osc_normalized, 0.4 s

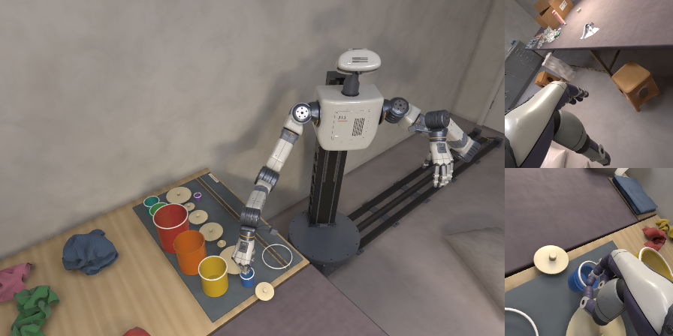R 649 -494 71, -6 9 -99, 90 -42 -10, 0, tips 18 38 106, 19 51 108, 7 44 64, -10 43 56, -22 42 51. L 440 250 342, 0 0 -100, -100 0 0, 96, tips 15 12 123, 21 -106 124, 4 -106 125, -13 -107 122, -28 -104 102. Base. Camera 1499 -494 1253, -78 2 -62, 4 100 -2

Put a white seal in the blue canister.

[-0.003, 0.004, -0.057, 0.000, 0.000, 0.000, 1.00, 0.000, 0.000, 0.000, 0.000, 0.000, 0.000, 0.000, 0.000, 0.000, 0.000, 0.000, 0.000, 0.000, 0.000, 0.000, 0.000, 0.000, 0.000, 0.000, 0.000, 0.000, -1.00, 0.000, 0.000, 0.000, 0.000, 0.000, 0.000, 0.000, 0.000, 0.000, 0.000, 0.000, 0.000, 0.000, 0.000, 0.000, 0.000, 0.000, 0.000]
